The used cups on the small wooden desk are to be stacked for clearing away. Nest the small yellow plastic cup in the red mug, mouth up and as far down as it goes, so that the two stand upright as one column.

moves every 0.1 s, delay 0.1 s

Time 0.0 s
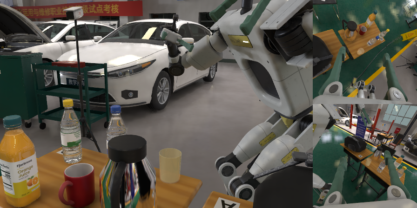C517 R526516548516515403411461479124e534558670 L546500429434575495464475590124e670456415

hold
L498504499501500500500
L494509498502501501500
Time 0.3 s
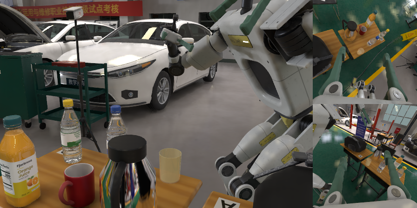C517 R526516548516515403411461479124e534558670 L546500428434575495464474590124e670457415

L488518496504503502500
L482529494506504502500
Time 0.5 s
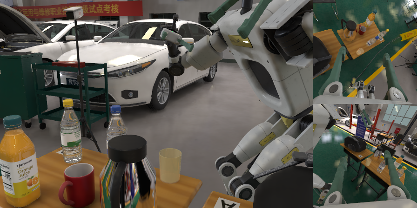C517 R526516548516515403411461479124e534558670 L544502428433574497465472590124e669458413

L477537494506505502500
L474543495505505502494
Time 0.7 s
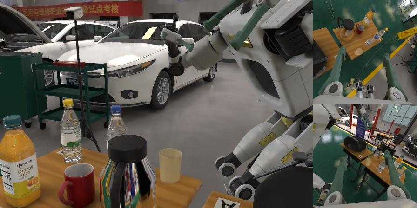C517 R526516548516515403411461479124e534558670 L538512426432573505470466589124e663467404

L473546497502505502500
L474547499499506502494
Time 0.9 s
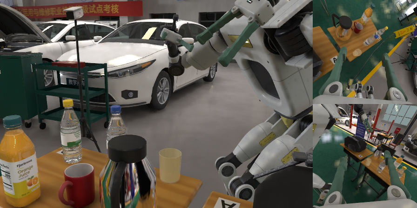C517 R526516548516515403411461479124e534558670 L532522425431572509474464590118e658473398

L476548502496506501500
L477548505494505501494
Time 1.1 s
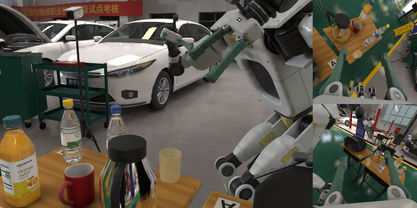C517 R526516548516515403411461479124e534558670 L527533426431572511479466592112e651478393

L479549508491505502500
L481549512489505502494
